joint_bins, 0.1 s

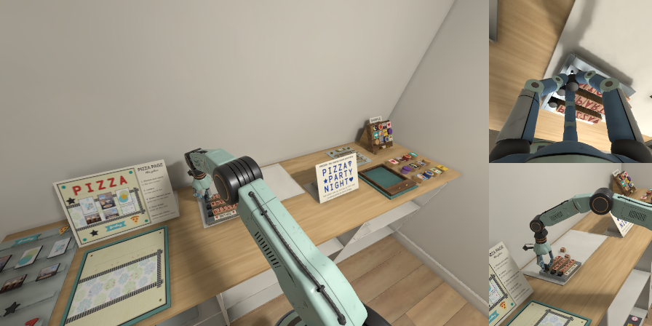R joints -14 60 53 -3 62 106, 651 154 69, 1 -2 -100, -3 -100 2, 17, tips 0 -13 148, 16 8 147, -16 8 147. Torso joints 311. Base. Camera 49 177 736, 73 -30 -62, -38 -93 0

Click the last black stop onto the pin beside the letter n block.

129 128 127 130 130 126 3 128 128 128 128 128 128 128 128 128 128 128 128 128
